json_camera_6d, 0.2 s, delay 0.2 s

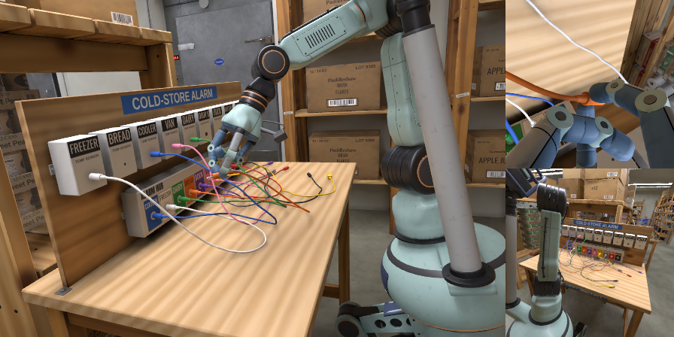R -66 9 700, -41 91 -9, -72 -38 -58, 18, tips 0 28 103, 11 2 143, -11 1 143. Base. Camera 371, -8 -96 -26
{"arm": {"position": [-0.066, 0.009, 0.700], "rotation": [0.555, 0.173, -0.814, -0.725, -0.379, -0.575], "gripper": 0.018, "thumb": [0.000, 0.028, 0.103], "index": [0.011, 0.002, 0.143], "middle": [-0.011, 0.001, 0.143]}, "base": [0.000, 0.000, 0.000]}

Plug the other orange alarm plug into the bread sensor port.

{"arm": {"position": [-0.124, -0.035, 0.703], "rotation": [0.301, 0.230, -0.926, -0.823, -0.427, -0.374], "gripper": 0.003, "thumb": [0.000, 0.029, 0.102], "index": [-0.007, -0.001, 0.133], "middle": [0.007, -0.002, 0.132]}, "base": [0.000, 0.000, 0.000]}
